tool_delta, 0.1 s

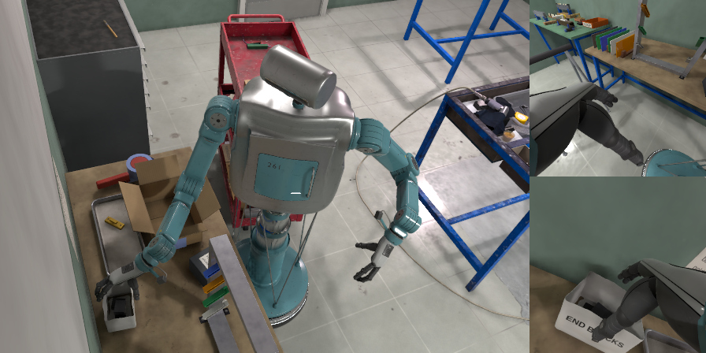R -317 1432 742, -19 94 -30, -95 -25 -20, 96, tips 15 -12 123, 21 105 124, 4 106 125. L 469 1357 883, -54 81 23, 9 -21 97, 96, tips 15 12 123, 21 -106 124, 4 -106 125. Base. Camera 1526, 8 73 67, 99 -11 0

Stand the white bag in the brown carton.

R497508515510500501500t500500500i500500500m500500500 L500500500t500500500i500500500m500500500 B500500500
